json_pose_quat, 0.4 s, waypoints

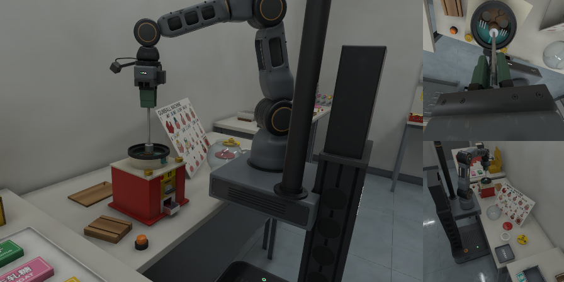R 351 274 333, 0 0 -100, 51 -86 0, 16. Base. Camera -221 855 464, 50 -82 -29, -85 -53 5
{"arm": {"position": [0.351, 0.274, 0.333], "rotation": [0.002, 0.965, 0.262, -0.001], "gripper": 0.016}, "base": [0.000, 0.000, 0.000]}

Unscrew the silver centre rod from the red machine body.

{"arm": {"position": [0.352, 0.274, 0.333], "rotation": [0.003, 0.990, -0.139, -0.004]}}
